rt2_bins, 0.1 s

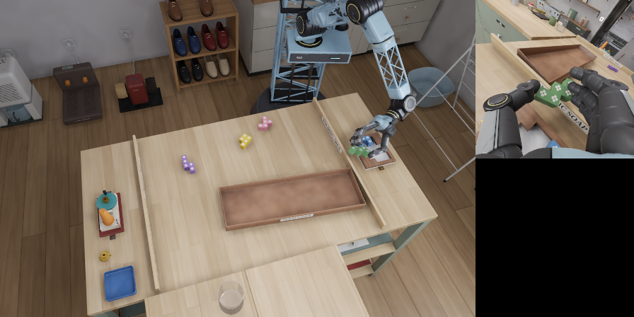R 845 173 956, 69 -66 -31, -56 -75 34, 52, tips 0 -40 176, 30 35 178, 0 35 178, -30 45 179. Base. Camera 1806 -381 2241, -57 -1 -82, -2 100 0

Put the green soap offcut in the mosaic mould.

0 126 141 125 136 135 110 192 128 128 128 128 128 128 128 128 128 128 128 128 128 128 128
